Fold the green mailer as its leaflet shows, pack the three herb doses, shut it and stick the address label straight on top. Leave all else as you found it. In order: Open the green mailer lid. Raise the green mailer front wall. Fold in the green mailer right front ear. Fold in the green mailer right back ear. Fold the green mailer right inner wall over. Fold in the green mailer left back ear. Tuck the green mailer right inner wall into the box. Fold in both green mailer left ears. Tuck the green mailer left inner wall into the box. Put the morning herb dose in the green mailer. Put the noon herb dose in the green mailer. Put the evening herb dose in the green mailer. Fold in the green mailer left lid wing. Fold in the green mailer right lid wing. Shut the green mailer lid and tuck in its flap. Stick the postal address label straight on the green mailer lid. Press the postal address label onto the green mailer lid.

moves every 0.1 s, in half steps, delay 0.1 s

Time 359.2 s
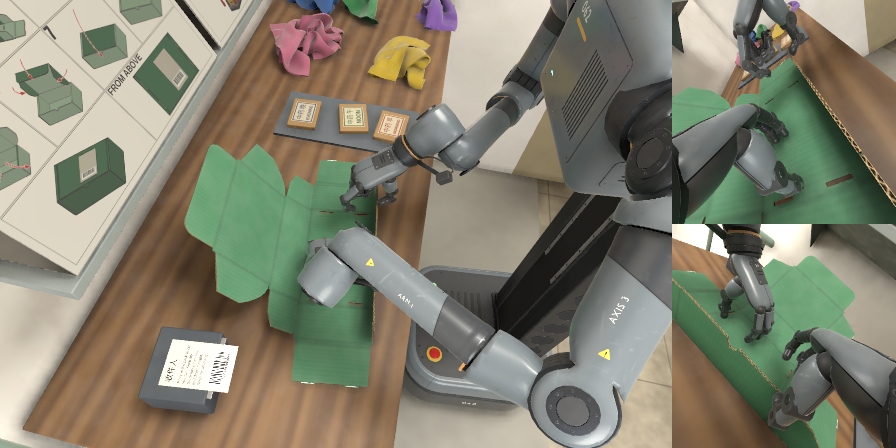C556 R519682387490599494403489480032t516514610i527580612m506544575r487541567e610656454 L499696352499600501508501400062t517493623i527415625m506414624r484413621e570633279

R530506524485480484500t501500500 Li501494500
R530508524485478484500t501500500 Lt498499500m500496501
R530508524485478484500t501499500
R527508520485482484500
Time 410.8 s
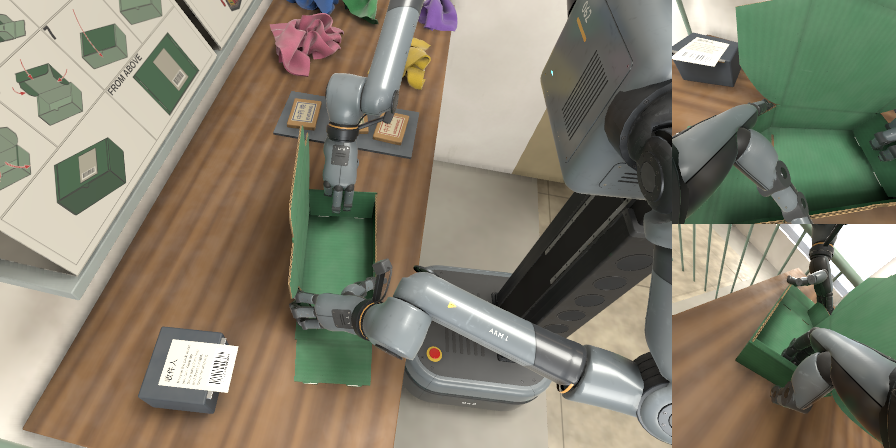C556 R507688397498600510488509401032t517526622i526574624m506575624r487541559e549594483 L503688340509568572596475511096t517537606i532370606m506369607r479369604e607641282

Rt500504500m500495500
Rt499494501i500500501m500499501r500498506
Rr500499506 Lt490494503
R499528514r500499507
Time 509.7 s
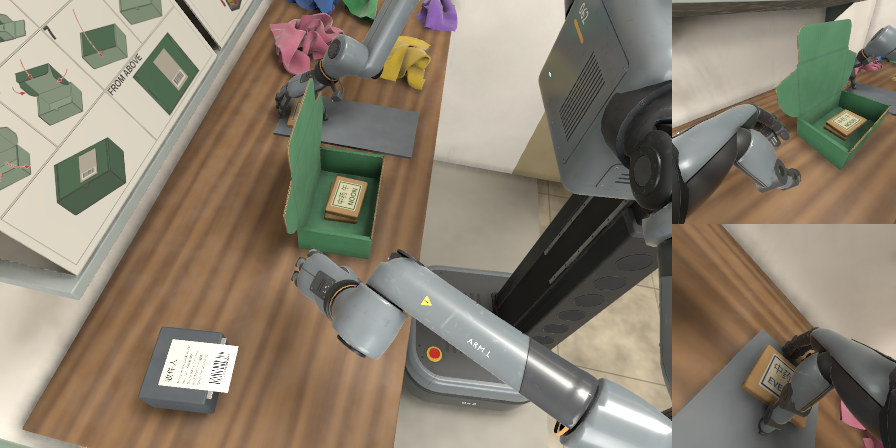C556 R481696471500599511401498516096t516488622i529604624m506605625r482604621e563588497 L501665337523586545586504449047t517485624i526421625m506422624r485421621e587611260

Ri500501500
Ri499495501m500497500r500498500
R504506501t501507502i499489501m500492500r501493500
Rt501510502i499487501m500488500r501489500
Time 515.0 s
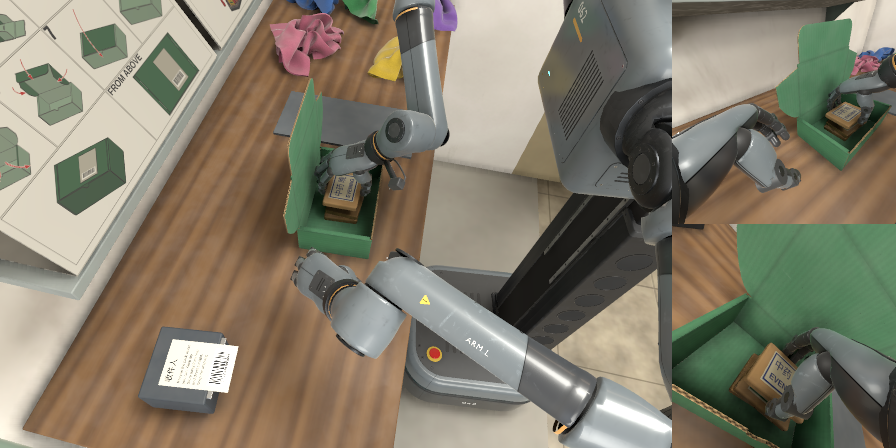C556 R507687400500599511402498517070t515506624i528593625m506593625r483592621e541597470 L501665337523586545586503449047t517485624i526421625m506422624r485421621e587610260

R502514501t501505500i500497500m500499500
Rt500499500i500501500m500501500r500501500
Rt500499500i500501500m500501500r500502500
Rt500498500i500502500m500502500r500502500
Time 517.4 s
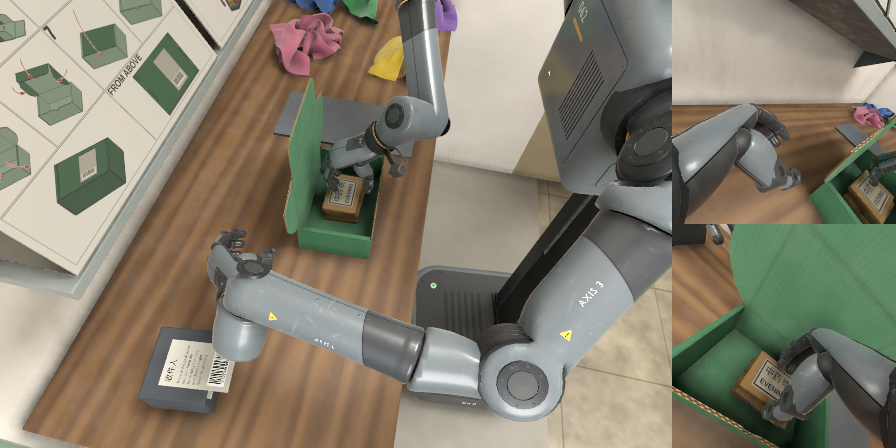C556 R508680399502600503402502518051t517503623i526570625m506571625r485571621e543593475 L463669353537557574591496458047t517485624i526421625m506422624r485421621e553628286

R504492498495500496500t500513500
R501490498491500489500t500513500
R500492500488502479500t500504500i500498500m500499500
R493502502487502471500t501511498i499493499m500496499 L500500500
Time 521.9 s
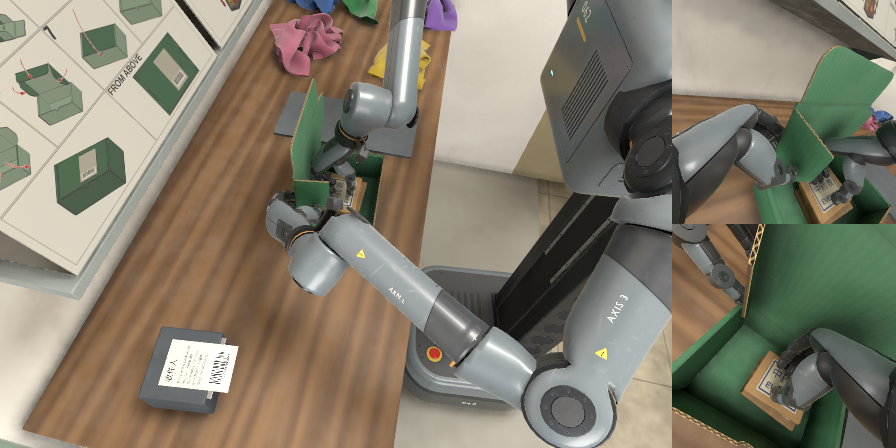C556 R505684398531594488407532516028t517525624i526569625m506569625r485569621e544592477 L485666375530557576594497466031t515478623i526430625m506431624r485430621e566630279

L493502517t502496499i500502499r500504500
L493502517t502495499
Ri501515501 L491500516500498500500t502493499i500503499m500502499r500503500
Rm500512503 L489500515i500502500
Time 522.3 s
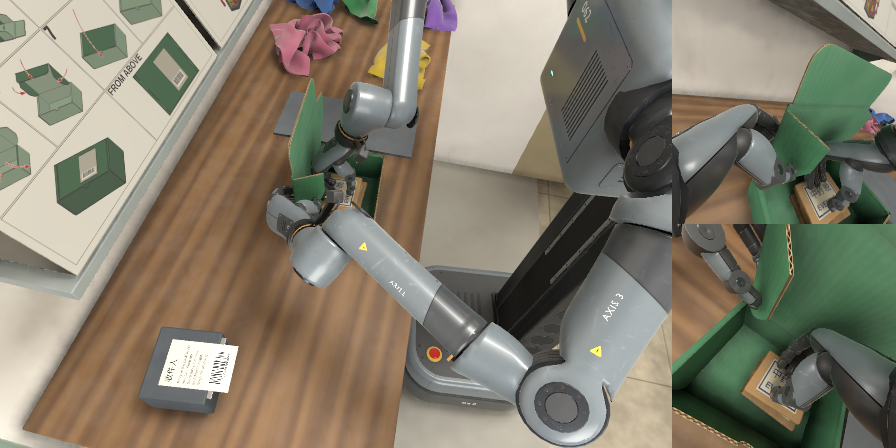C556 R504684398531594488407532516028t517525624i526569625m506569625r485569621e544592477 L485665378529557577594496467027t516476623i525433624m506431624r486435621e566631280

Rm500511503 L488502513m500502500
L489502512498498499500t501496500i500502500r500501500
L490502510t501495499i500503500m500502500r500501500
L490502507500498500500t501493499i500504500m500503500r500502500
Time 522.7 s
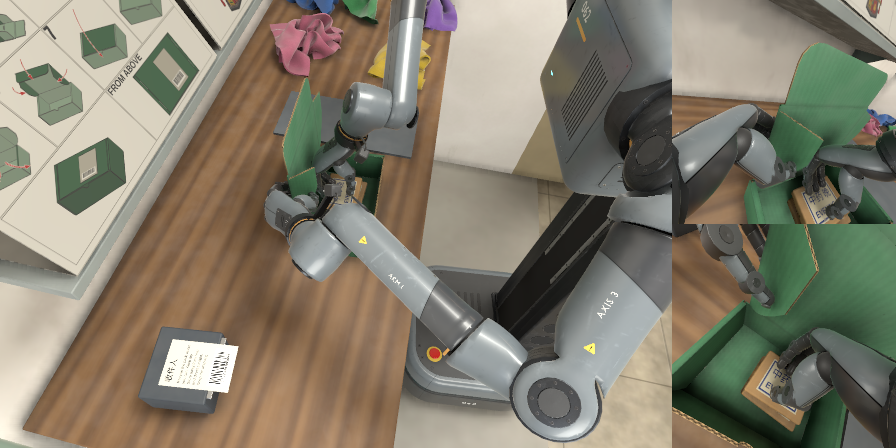C556 R504684398531594488407532516028t517525624i526570625m506569625r485569621e544592477 L484665380528557577595496468022t516473623i525435624m506433624r486437621e565632281

Ri501514501 L491502506t502492498i500504499m500503499
Lt502492498i500505499m500503499r500502500
Lt502492499i500505499m500503500r500502500
Lt501492499i500505499
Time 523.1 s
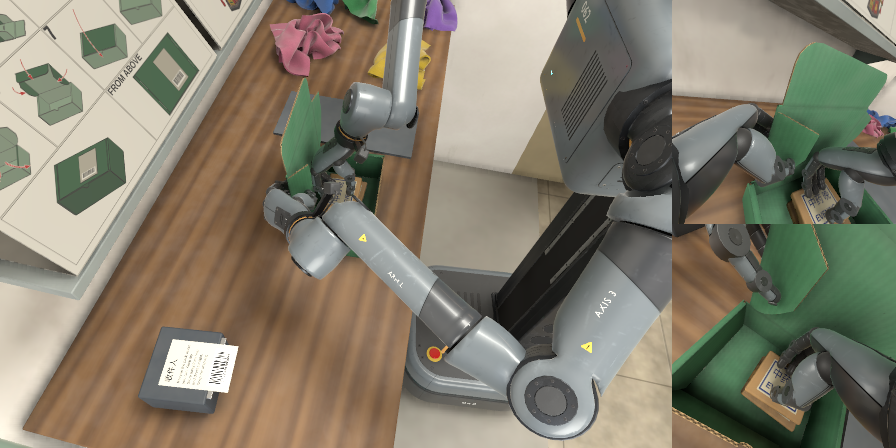C556 R504684398531594488407532516028t517525624i526570624m506569624r485569621e544592477 L483665381528557577595496469014t517468622i525438624m506437623r486439621e564632282

Li500505499m500502500r500502500
Lt500498500i500503500r500503500
Ri501513502 Lt500498500i500503500m500502500
Li500503499r500502500
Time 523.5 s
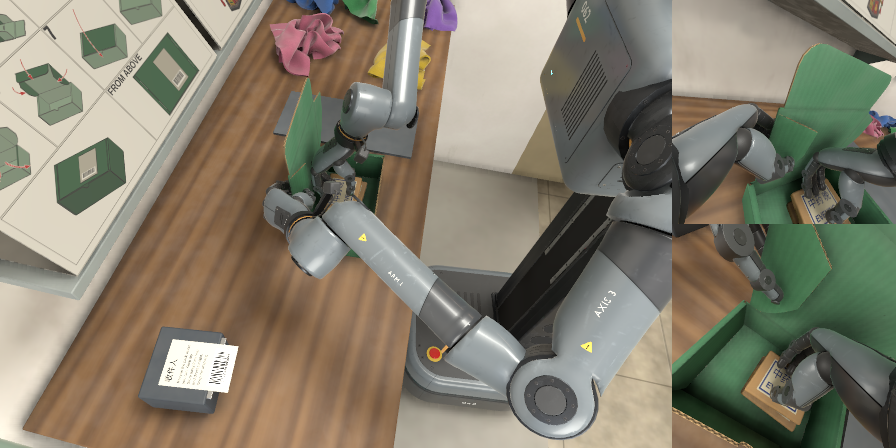C556 R504684398531594488407532516028t517525624i526570624m506569624r485569621e544592477 L483665381528557577595496469009t516466622i525440624m506439623r486442621e564632282

Lt501496499i500504499m500502500r500502500
Ri501513502 Lt501495499m500502500r500502500
hold
Lt500495499r500501500
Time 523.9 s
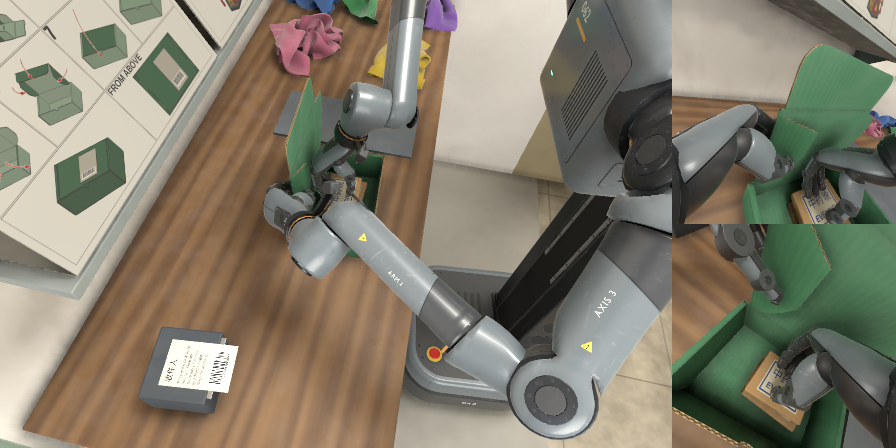C556 R504684398531594488407532516028t517525624i526569625m506569625r485569621e544592477 L483665381528557577595496469007t517465623i525441624m506442624r487444621e564632282

Ri501512502 L493506500i500504499m500501500r500502500
Rm500511503 L492506501t500495499
Lm500501500
Lm500501500
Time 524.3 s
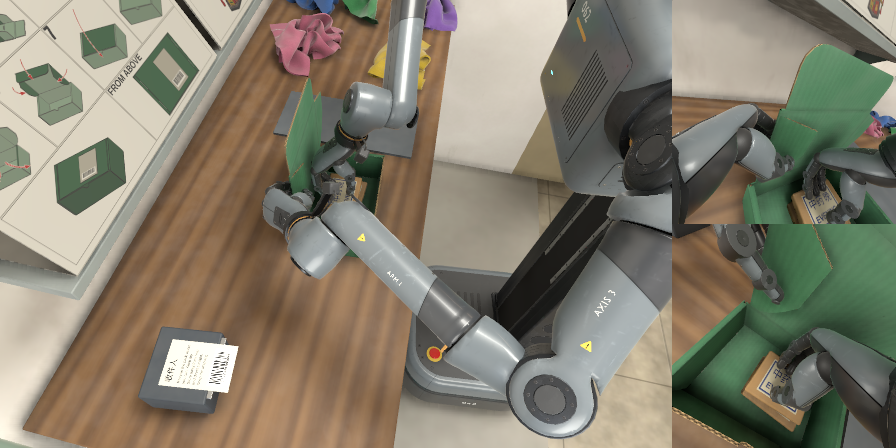C556 R504684398531594488407532516028t517525624i526569625m506569625r485569621e544592477 L483665381527557577595496469005t516464623i524442624m506443624r487446621e564632282

Rm500510503 Lt500493498i500505499m500502500
Li500504499
L496504499t500498499i500502499m500500499
L497506498t500501500i500499500m500499500r500499500
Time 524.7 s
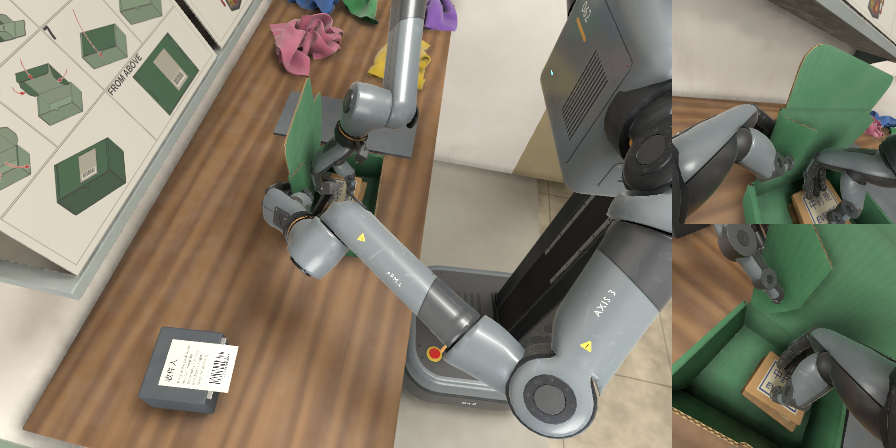C556 R504684398531594488407532516028t517525624i525569625m506569625r485569621e544592477 L483665381527557577595496469005t516464623i524443624m506444624r487446621e564632282

L496506495t500502500i500498500m500498500
L496504492t500502500i500498500m500497500r500498500
Rm500510503 L492502484498500499500t500502500i500498500m500497500r500497500
L488502472496500499500t500504500i500495500m500494500r499493500
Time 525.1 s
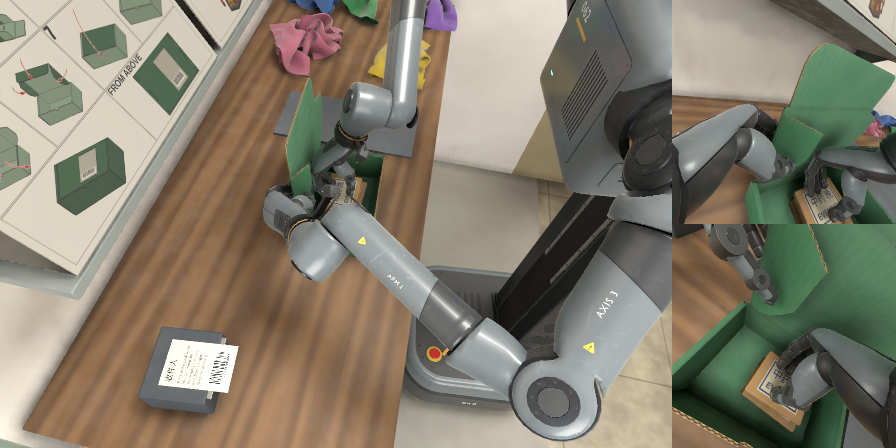C556 R504684398531594488407532516028t517525624i525569625m506569625r485569621e544592477 L483665379528557577595496469012t517468623i525439624m506441624r487444622e565632281

L484502454493500500500t500504500i501494500m500494500r499489499
R506526509502502497500i501513501 L480502439490500500500t500504500r499492500
R517506507504502508500m500509503 L487502433488504506500t500502500i500498500
R528484506507500520500 L495500435486506512500r500499500
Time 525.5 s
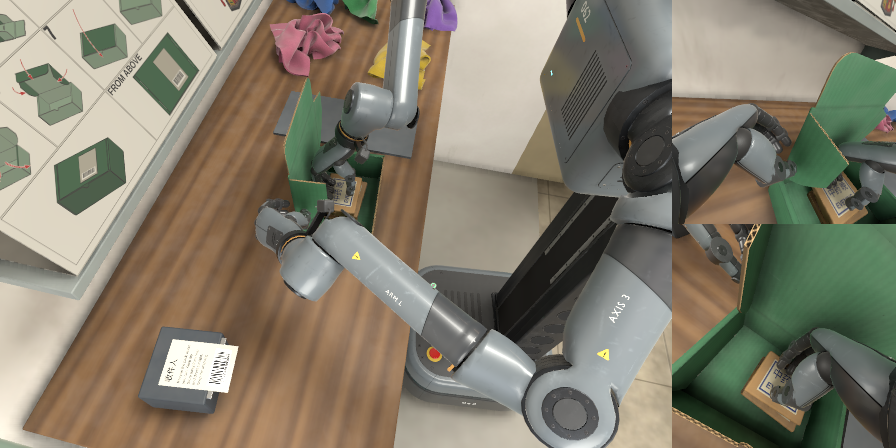C556 R505684398527596489406529517032t517525624i526574625m506572626r485569621e544592478 L480666365527563573595496469023t516473623i525433624m506434624r486433621e566627276

R534464508506498529500 L514498443487508521500m500499500e529470464
R537450510504494532500t500497500i500497499m500501499r500504500 L533494452486510527500t500502501i500498501m500497501r500498500
R544452522502488528500t500491500i500498499m500501498r499509500e528478540 L552498466477506521500
R543460539498484523500t500490500m500501498r499509500e544474555 L566506484471500513500t500501500i500499500
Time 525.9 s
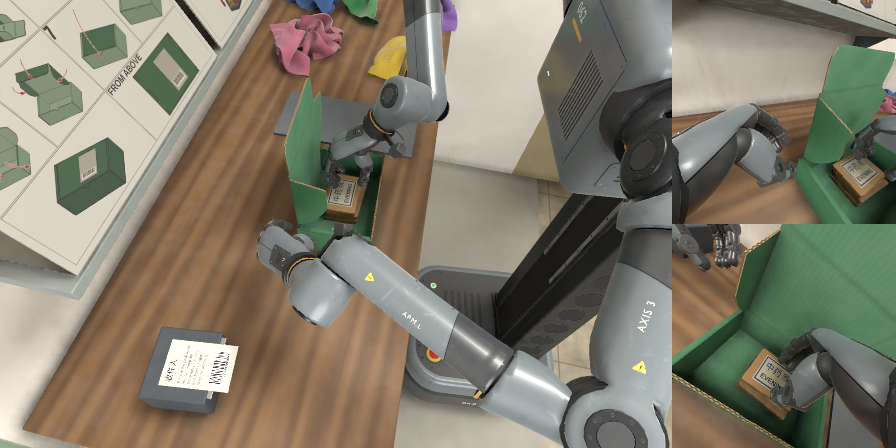C556 R511676400508599493401509514038t517523624i526579625m506577627r485571621e547591482 L484665355520574564593507464026t516475624i525432625m506432624r486432621e572622270

R535476568492482514500e577470581 L574510500467498508500
R530490591485482504500m500501499e606462592 L579510510464496506500
R530494601481482499500 L576510518464496506500
R530492601481482499500 L570508523465496507500
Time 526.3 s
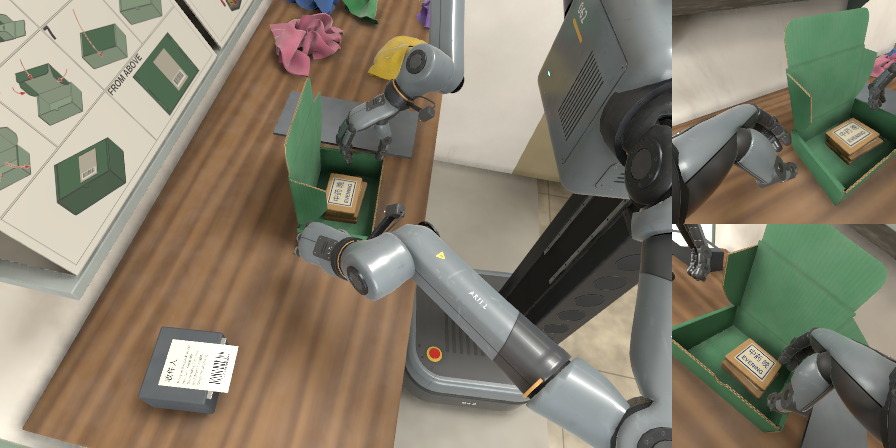C556 R519671418501599484400501498048t517515624i526579625m506579625r485579621e571581503 L503668355513591539593502464027t516475624i525432625m506432625r485431621e584618264

R527494599481482499500 L554510549468492504500
R521496597481482499500 L538510577469490502500
R501496590477482498500 L520508599472490502500
R480498582472486497500 L506508608474490501500
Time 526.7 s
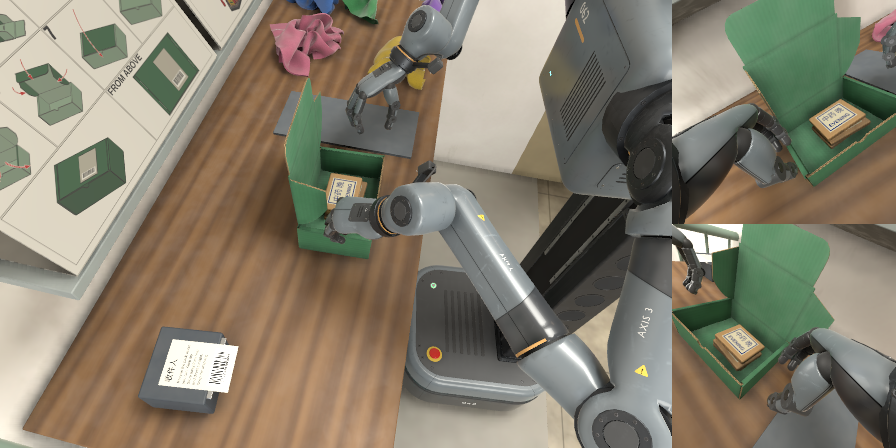C556 R524669436504596472401500486048t517515624i526579625m506579625r485579621e592574509 L512670366509598520595497470027t516475624i525432625m506432625r485431621e582629271

R462498569469488495500 L493510609480492500500
R450496555466490495500 L482510603484494501500
R441494546465492494500e479540502 L477516582488494493500
R438496544465492494500e466542500 L475524558490494483500
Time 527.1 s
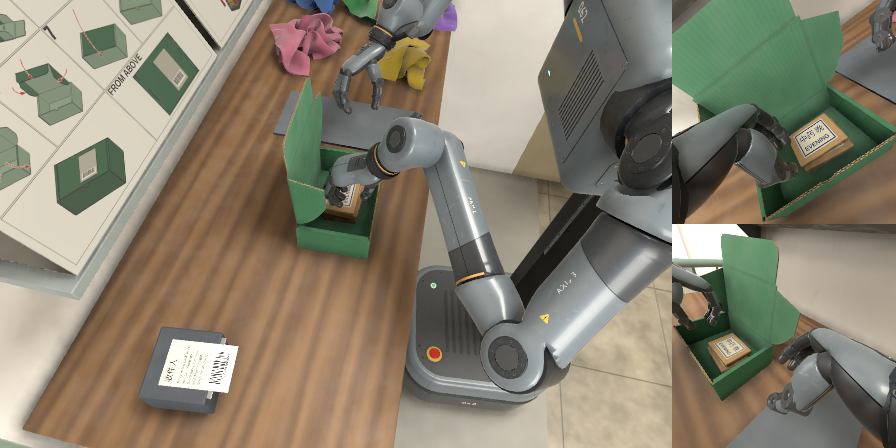C556 R515668450511586450403499477048t517515624i526579625m506579625r485579621e598575510 L510673389509599506597493477027t516475624i525432625m506431625r485431621e564642295

R431498537466496495500e455548497 L472532534490494476500
R424502529469504495500e450552491 L473536517492494470500
R416508520473514493500e446552486 L474536508496496472500
R410512508477520491500e441548479 L478534504497498480500
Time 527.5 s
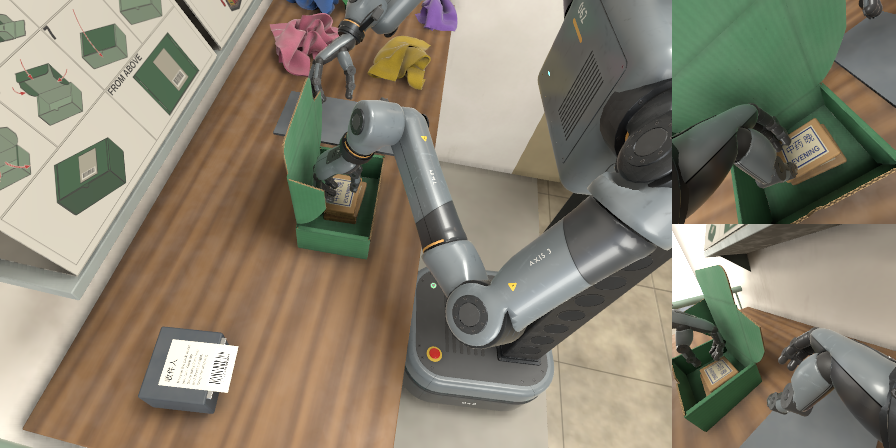C556 R499668457514570430403498478048t517515624i526579625m506579625r485579621e589586509 L505680396529596500594472483027t516475624i525432625m506431625r485431621e555644310

R417512484478522486500 L484532501498500489500
R433510463482522484500 L493530500
R459506468491514489500 L500522497
R485504487498506496500 Li500496501m500496501
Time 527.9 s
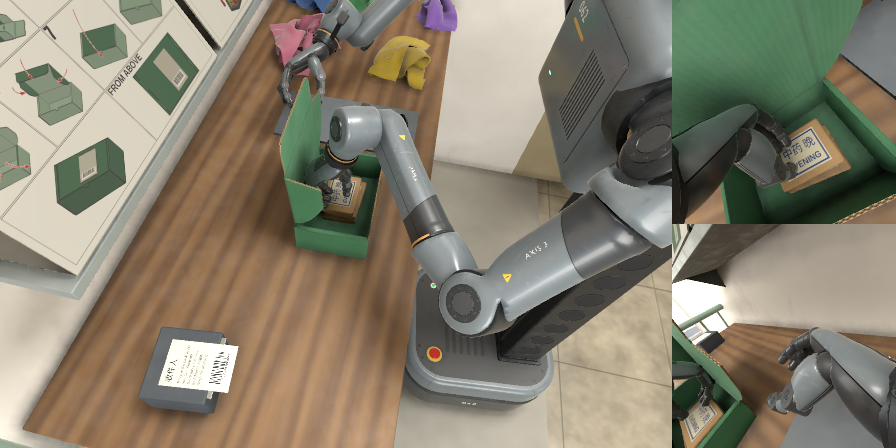C556 R482670452510557418400506492048t517515624i526579625m506579625r485579621e575595504 L502685397535594500592466483023t516475624i525435623m506435623r486432621e553643314

Li500495502m500495502
Li501494502m500494502r500498500
Li501492502m500493502
Li501491502m500492502
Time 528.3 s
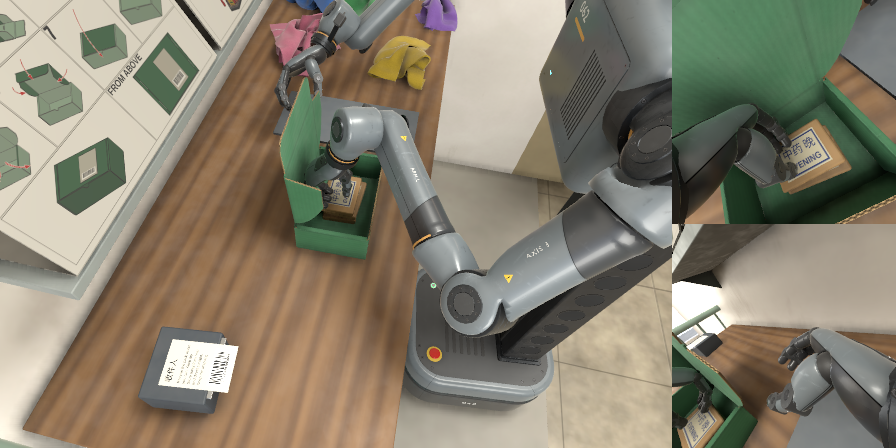C556 R482670452509557418400506493048t517515624i526579625m506579625r485579621e575596504 L502685397534594500593466483023t516475624i525436623m506435623r485432621e553643314

Li501490502m500491502
R496502499 Lm500490503
Li501489503
Li501489503m500490503r500499501
Li501488503m500489503
Li501487502
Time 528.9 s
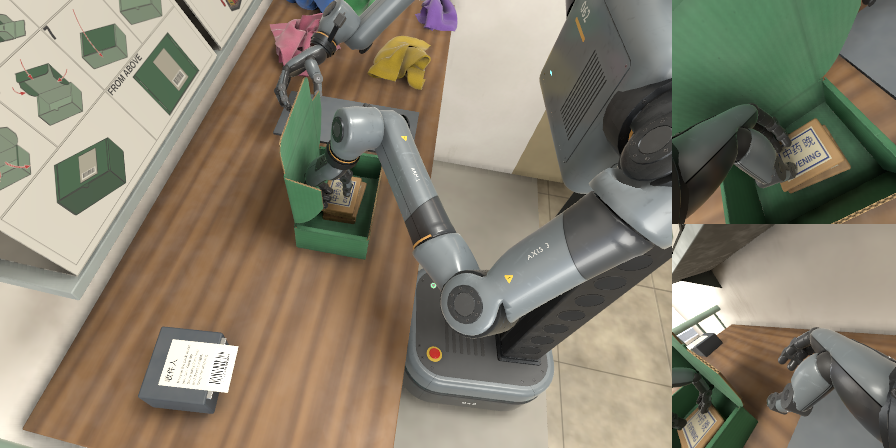C556 R482670452509557418400506493048t517515624i526579625m506579625r485579621e575596504 L502684397534594500593466483024t516475624i525435624m506434624r485431621e553643314

Li501486502m500489503
L500524497i501486502
Li501485502m500489503r500501500
hold
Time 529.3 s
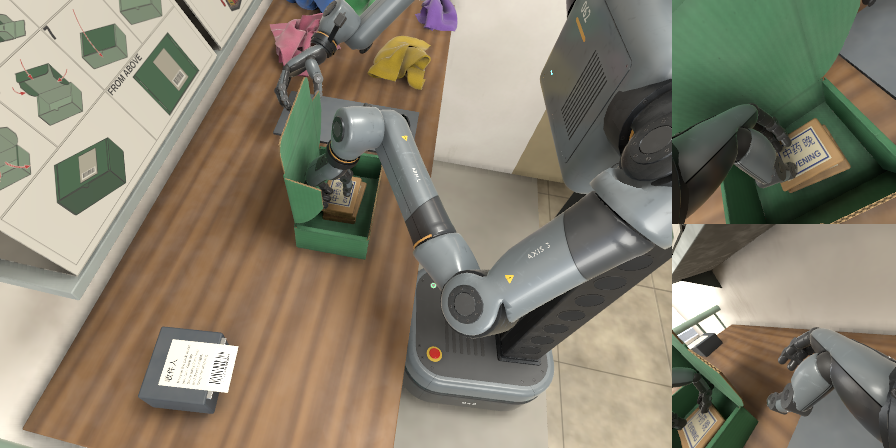C556 R482670451509557418400506493048t517515624i526579625m506579625r485579621e575596504 L502684397534594500593466483025t516475624i525434624m506433624r485431621e553643314

Li501484502m500488503
hold
Li502483502
R491504489500500497500 Lm500487504
R487506461499502494500 Li502482502
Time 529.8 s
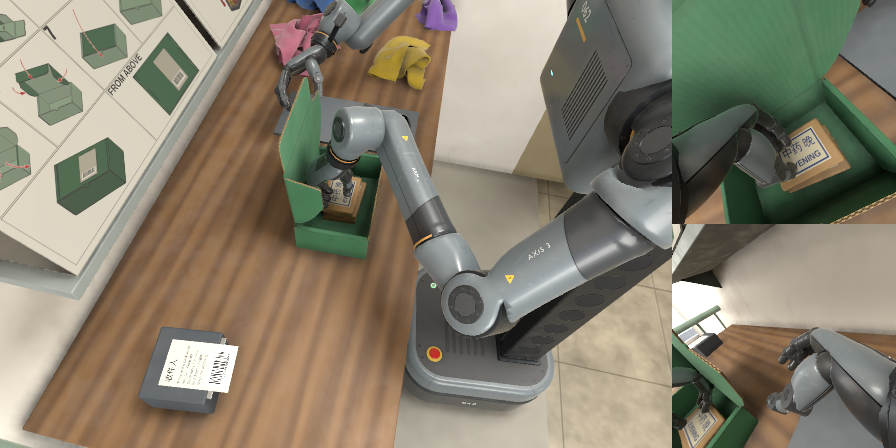C556 R482670451509557418400506493048t517515624i526579625m506579625r485579621e575596504 L502684397534594500593467483025t516475624i525434624m506433624r485431621e553643314

R488506442499504494500 L500526497499500494500
R497504443 Li502482502m500487504
R512500457501502498500 Li502482502m500486504
R529498474501504498500 Li502481502
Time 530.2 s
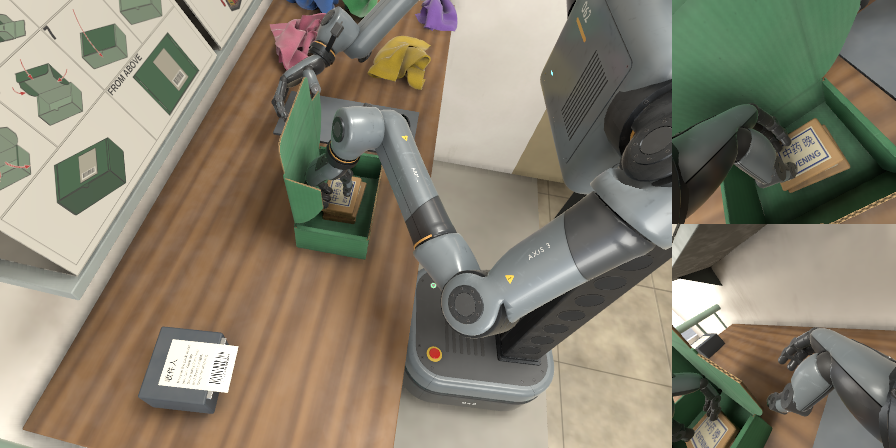C556 R481670441509557418400509495048t517515624i526579625m506579625r485579621e573597503 L502684397534594500593466483026t516475624i525433624m506432624r485431621e553643314

R537494483500504497500
R534494473498504499500
R525494462500504500500 Li502481502m500486504
R514496453500504500500t502496500 Li502480502m500485504
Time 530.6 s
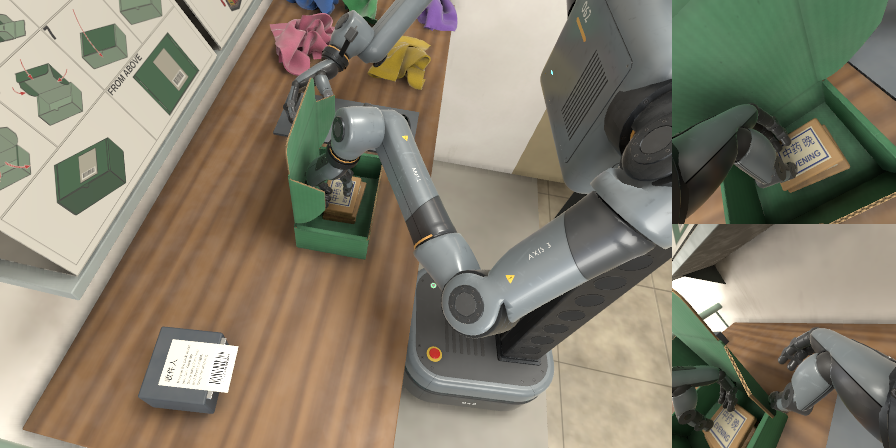C556 R490668434506557418400509499045t515518623i526579625m506579625r485579621e581596506 L502684397534594500593467483026t516475624i525433624m506432624r485431621e553643314

R505494452498504499500t502504500i499495500m500495500r500495500
R502496460
R500498470498502499500i499494500m500495500r500495500 Lm500485504
R496500478498504499500t502504500i499494500m500495500r500495500 Li502480502
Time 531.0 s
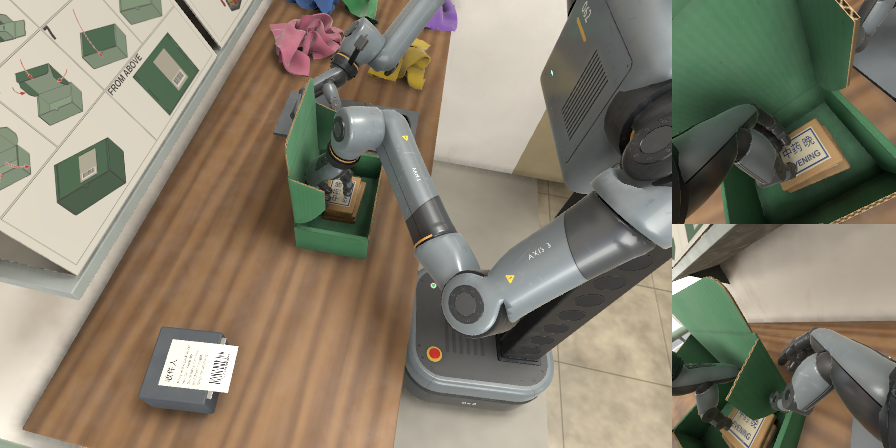C556 R492667426504557418400509501039t515519623i526575625m506575625r485575621e582598506 L502684397534594500593467483027t516475624i525432624m506432624r485431621e553643314

R496502482i499494500m500495500r500495500
R492502484t502498501i499494500m500495500r500495500 Lm500485504
R487502483500502500500t502499501i500498500m500499500r500495500 Li502480502m500485504
R485502484t502505499i500497499r500495500
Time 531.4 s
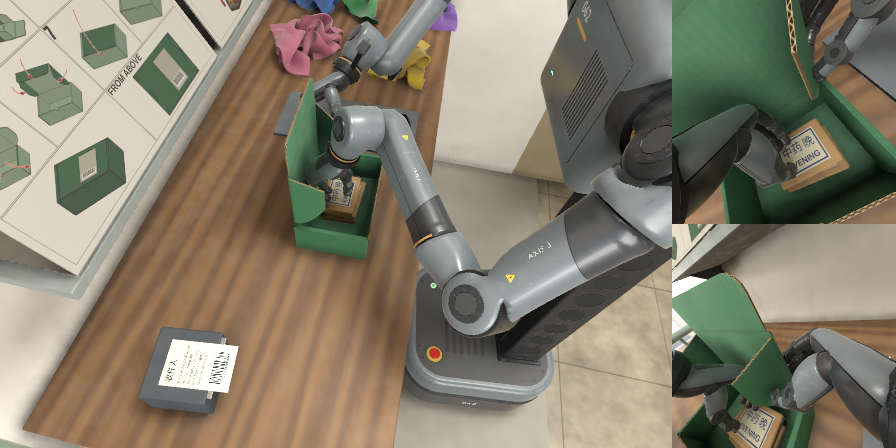C556 R493666422503557418400509503030t515522623i525568625m506569625r485569621e582600506 L502684397534594500593467483027t516475624i525431625m506432625r485431621e553643314

R485502487498502499500t502507499m500500499
R485502489t502508499i500496499m500497499r500496500
R485502489500502500500
R483502490t501505499i500497499
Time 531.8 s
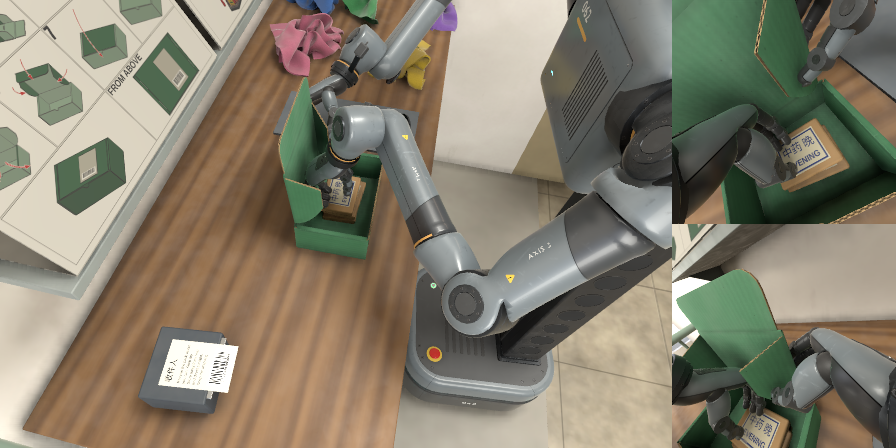C556 R491666420502557418401509504025t516525623i525565624m506568624r486564621e581602505 L502684397534594500593467483028t516475624i526431625m506431625r485431621e553643314

R484502491500502497500t501506499i500496499m500498500r500498500
R485502494t501507499 Li502482502m500486503
R488502496500502500500t502507499i500496500m500498500
Rt502508499i500496500m500497500r500498500
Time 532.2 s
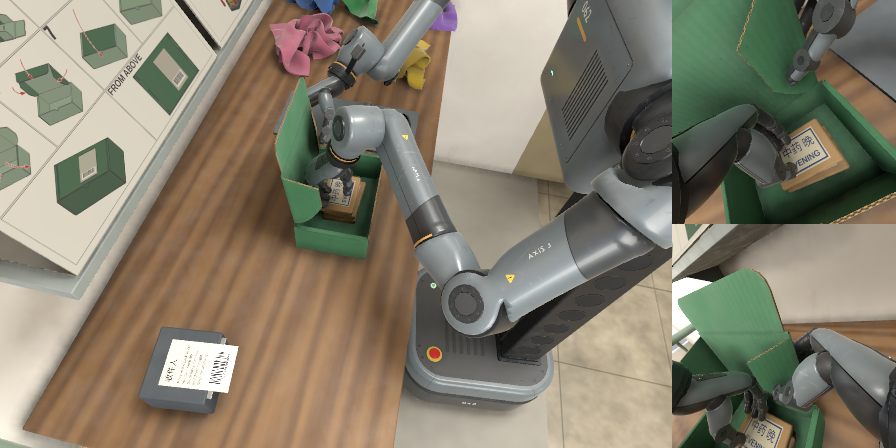C556 R489665418501557418401510505017t516530623i525561623m506565624r486561621e580603504 L502684397534594500593467483028t516475624i526430626m506430625r485431621e553643314

Rt501508498i500495499 Li502482501
R493504500t501509497i500493498m500496499r500497500 Lm500487502
Rt501506499i500495499m500497500 Li502483500m500488502
Rt501502500i500497500m500499500r500498500
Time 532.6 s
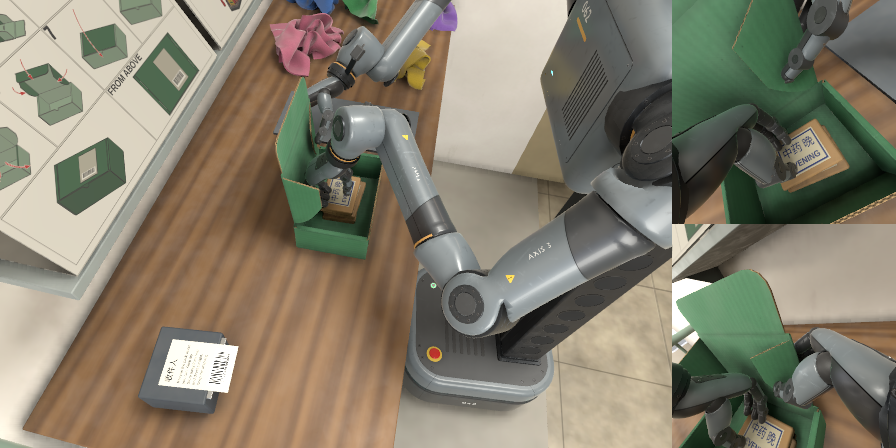C556 R489665418500557418401509506008t516535622i524558623m506561623r486558621e580603504 L502684397534594501593467483029t516475624i526430626m506430625r485431621e553643314

Rt500501500
Rt500503499i500497499m500499500r500498500
Ri500496499 Li501485502m500489503
hold
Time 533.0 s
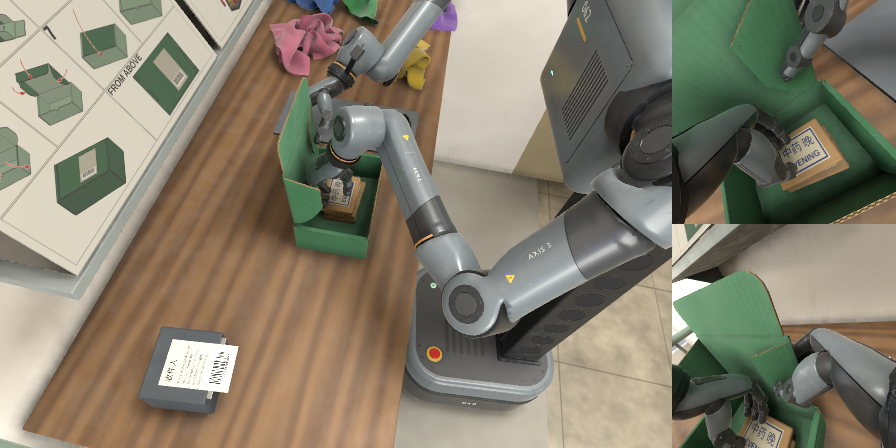C556 R489665418500557418401509506008t516534622i524557624m506560624r487556621e580603504 L502684397533594500593467483029t516475624i526430625m506430625r485431621e553643314

Rm500499500r500499500 Lm500490503
hold
Li501485501
R492506501t500504499
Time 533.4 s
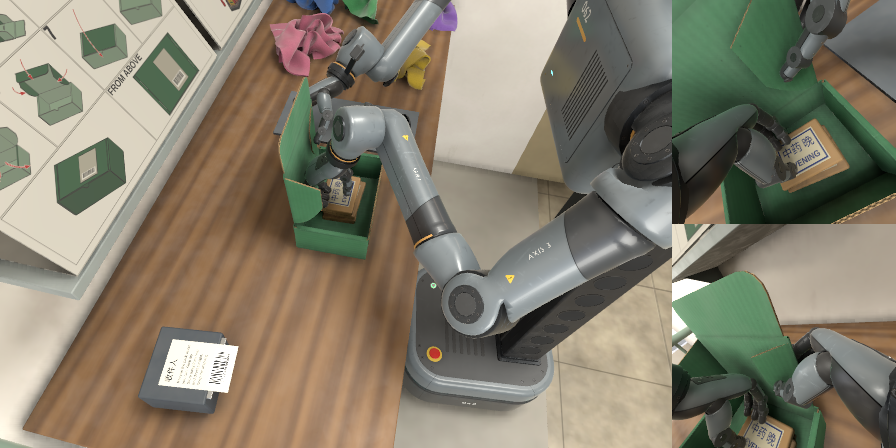C556 R489665418500557418401509506007t516534622i524556624m506559624r487555621e580603504 L502684397533594500593467483029t516475624i526430625m506430625r485431621e553643314

Li501486501m500491502
Lm500491503
Rr500499500
L502528494
Rt500503499 Li501487502m500491503
R496506502t500501500i500499500
R496506505t500499500i500501500r500501500
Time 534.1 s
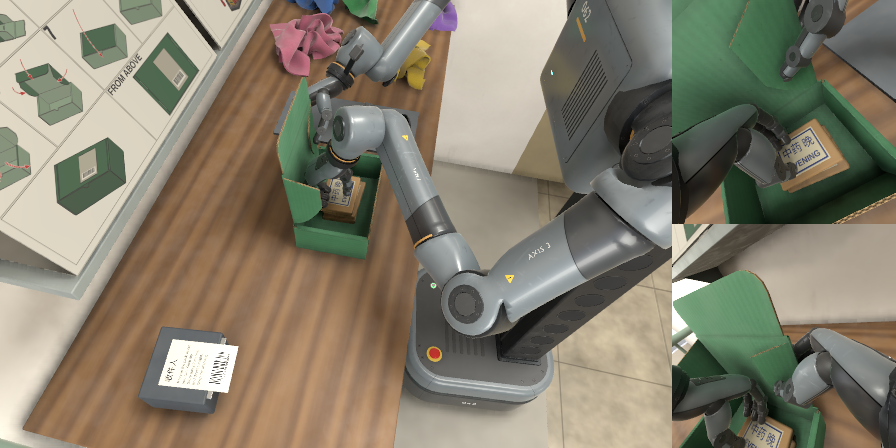C556 R488665418500557418401509506007t516534622i524556624m506559624r487554621e579603504 L502684397533594500593467483028t516475624i526430625m506430625r485431621e553643314

R496506505t500499500i500501500m500502500r500502500 Lm500492503
R497504508t500498500i500502500m500503500r500503500
R498502516501500498500t500498500i500502500m500503500r500504500 Li501488502
R500502527504500498500t500498499i500503499m500504500r500504500 L502528494496500495500
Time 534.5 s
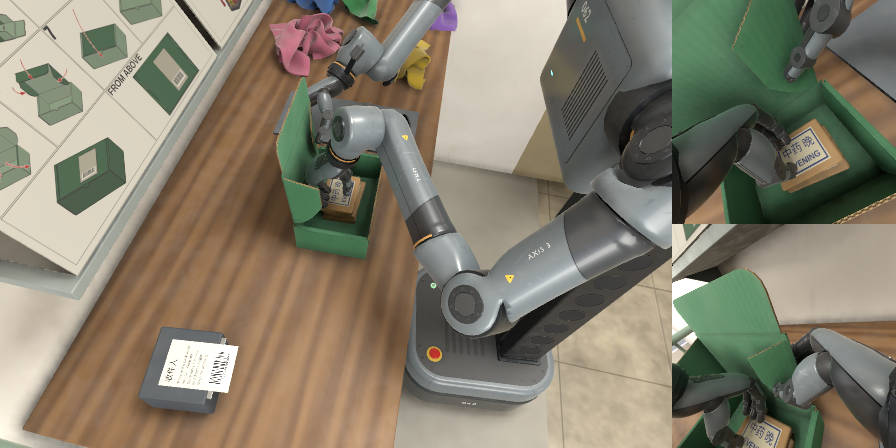C556 R489666419501557418401509506014t516530623i525560624m506561623r487556621e580602504 L502684397534594500593467483028t516475624i526431625m506431625r485431621e553643314

R504502545507500498500 L510516493500502507500
R507500562510500497500t500500499 L519500491502508521500t500502500i501485501m500490502r500498500
R504492572510498497500 L520488490503510530500t500508500i502480500m500485501r499492500
R501480573510498497500t500500501i500503501r500505500 L517478487505510534500t500513500i502479498m500481499r499487500
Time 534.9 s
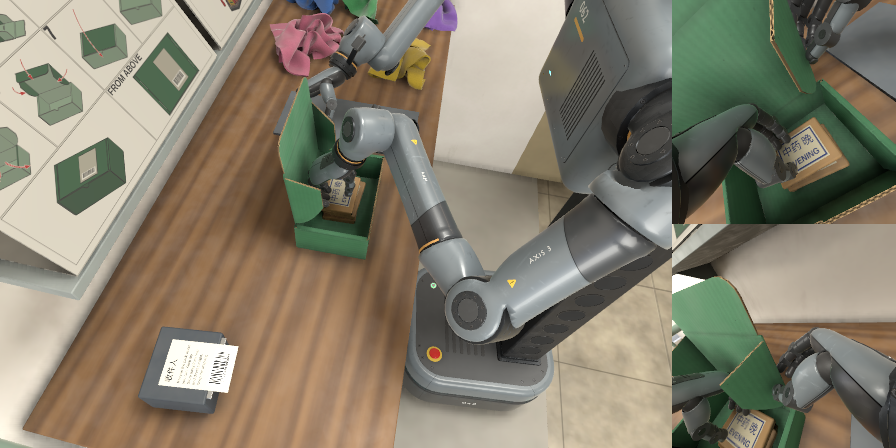C556 R490666431502562421401511507018t516529622i525562623m506565623r486560621e583592507 L503683396522598500595478479039t516476624i527420626m506423627r485430621e557644309

R490460565513500502500t500499501i500504501m500501501r499507500 L513478489506504536500t500516500i501492498m500488498r499485500
R480440552514500508500m500502501 L510484490506498536500t500517500i500496499m500492498r498483500e526500464
R471430523519500514500t501499501 L505488489507496537500t501518500i500495500m500491499r499484499
R464424499525500520500i500501500 L502492487507496537500t501515500i501489500m500487500r499486499
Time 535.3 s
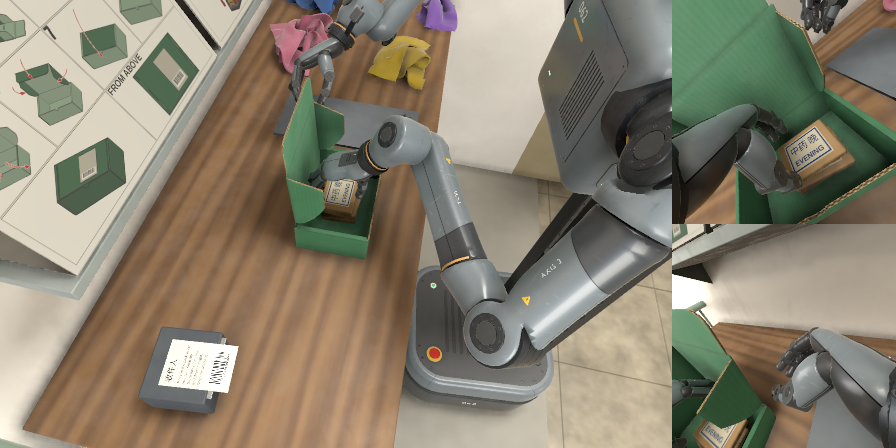C556 R487656444499569428400506508022t516528623i525565624m506566624r486566621e584578508 L505679394494600503597507477073t516496624i528406624m506407625r484410622e562644301

R462422485527500524500 L502494487506496536500t500517496i501487497m500485498r499486498
R463424480526500526500 L501494488507494535500t500517494i502486494m500484495r498484496
R467436471526502522500 L500496493506496526500t500517492i502486491m500485492r498484494
R469448455525506516500 L500498497504500515500t500512494i501487492m500489494r499489495
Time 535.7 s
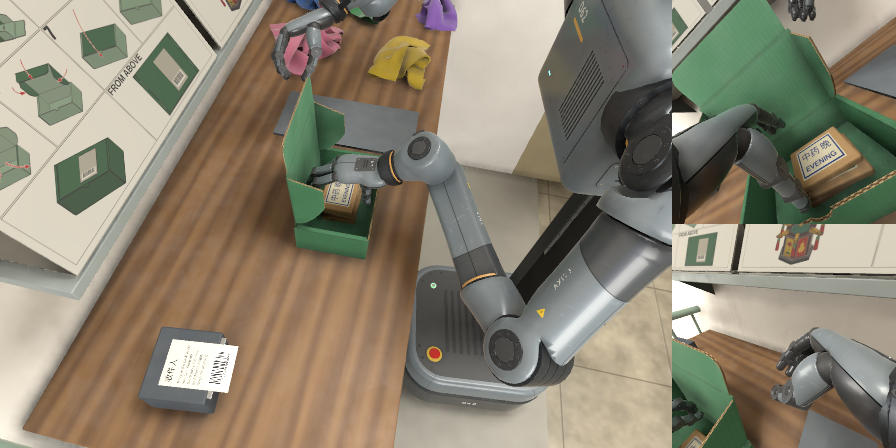C556 R478639441485581443401487507023t517527624i525566624m506566624r486567621e582570506 L504677391468594507593533482096t517518619i529391622m506388621r482390618e569645297

R471466432529508508500e441450465 L500502497501500508500r499492496
R476486411532512501500 L498502496501500508500t500504498
R480494399534514498500 L498500496501500508500t500504498m500499499
R484500397534514495500t500497500i500503500m500502500r500502500e402452411 L498500496502500507500
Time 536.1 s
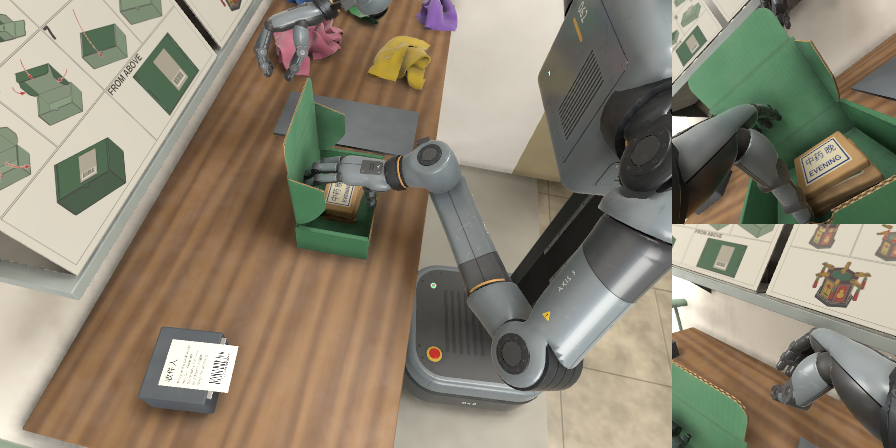C556 R472633426478591464403480510023t517527624i525566624m506566624r486567621e566559495 L503677391460591508590541482096t517526616i531381615m506380617r481380613e570645295

R480500401534516495500t500492500i501508500m500508500r499508500 L498500499502500507500t500501500
R477498406535516493500t500489500i501511500m500511500r499511500 L498498499501500508500e499496494
R475500415531516491500 L498498499503500510500t500499500
R473500426530514490500 L498500499503500510500
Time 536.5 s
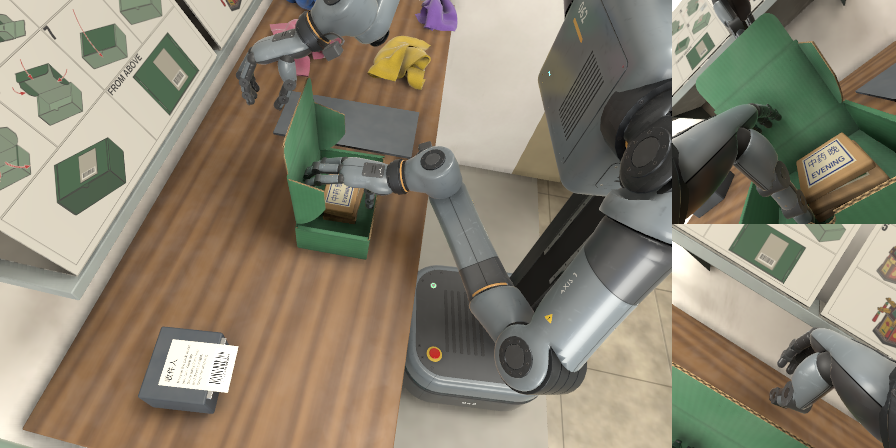C556 R467633406480597491403481516041t517519624i526575624m506576625r485576621e547550471 L503676391455589509587546483096t517525617i531381615m506380616r481380613e570645295

R483500453519508491500 L498500499501500508500t500501499
R496500482 L497500500501500508500
L499500504501500508500
L500498503501500508500
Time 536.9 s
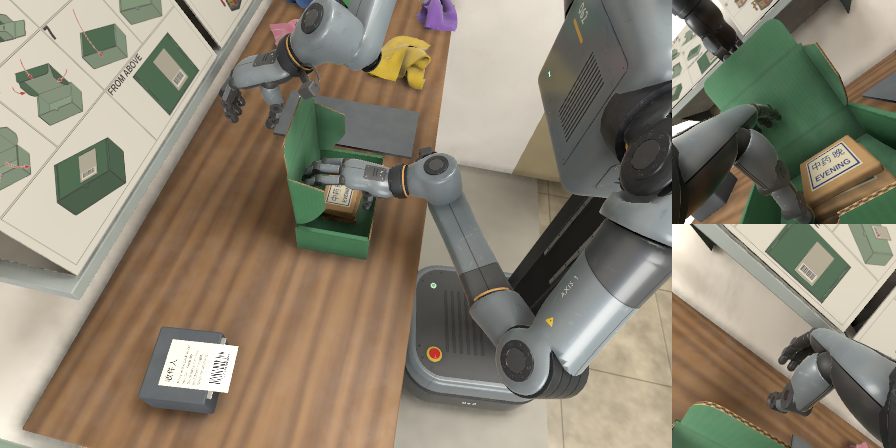C556 R464633398484599503403484520046t517516624i526578624m506578625r485578621e543549461 L502676390449585511584552483096t517526616i531381615m506380616r481380613e571645294

L498500499502500507500
L497500498502500507500
hold
L500500500
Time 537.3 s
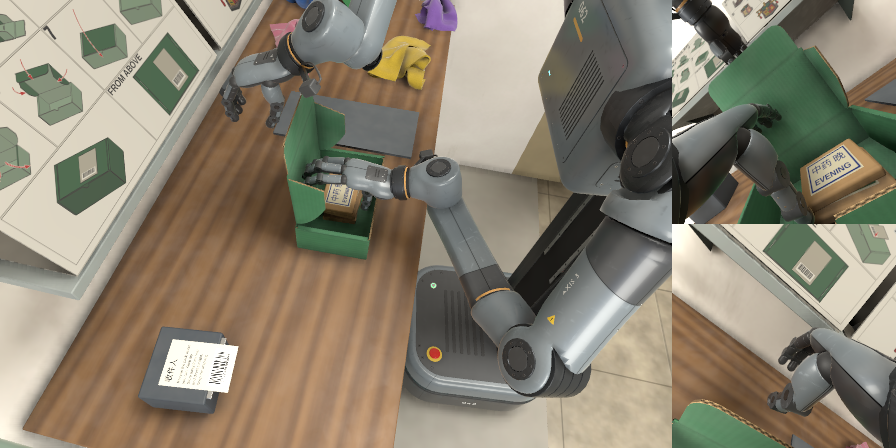C556 R464633399484599503403484520046t517516624i526578624m506578625r485578621e543549461 L501676390444582512581557484096t517526616i531381615m506380616r481380613e571645294

hold
hold
hold
hold
